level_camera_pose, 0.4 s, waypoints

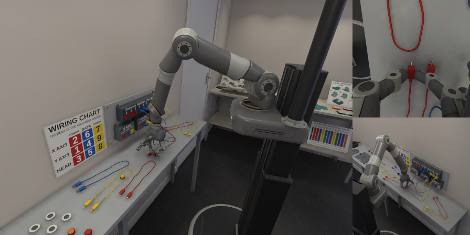R -87 663 947, 0 100 0, -88 0 47, 10, tips 0 -18 175, 30 110 168, 0 15 178, -30 108 170. Base. Camera 1523, 2 41 91, 100 -6 0
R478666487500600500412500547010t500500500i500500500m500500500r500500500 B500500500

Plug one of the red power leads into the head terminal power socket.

R473650477499600499414500551000t500507498i500489507m500489496r500490506
